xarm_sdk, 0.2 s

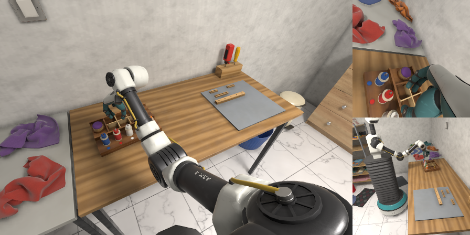R 636 -171 951, 0 1 -100, 77 64 1, 34, tips 15 22 124, 24 71 125, 6 71 125, -10 41 63, -21 39 59. Base. Head -37 43. Camera 77 -53 1453, 56 -44 -70, -60 -80 2
arm.set_servo_cartesian([636.0, -170.5, 950.6, 179.3, -0.4, 129.5])
arm.set_gripper_position(300)
arm.move_thumb(14.8, 22.3, 124.3)
arm.move_index(23.9, 71.1, 125.2)
arm.move_middle(6.4, 71.1, 125.0)
arm.move_ring(-9.9, 40.6, 62.8)
arm.move_little(-21.1, 39.2, 58.6)
base.move(0.0, 0.0, 0.0)
head.move(-36.9, 42.6)

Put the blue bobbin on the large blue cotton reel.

arm.set_servo_cartesian([639.9, -226.6, 963.7, 179.8, -0.4, 122.5])
arm.set_gripper_position(303)
arm.move_thumb(15.0, 22.1, 124.2)
arm.move_index(23.9, 71.2, 125.2)
arm.move_middle(6.4, 71.0, 125.0)
arm.move_ring(-9.9, 40.6, 64.0)
arm.move_little(-20.7, 39.2, 59.2)
base.move(0.0, -0.1, 0.0)
head.move(-36.7, 42.6)
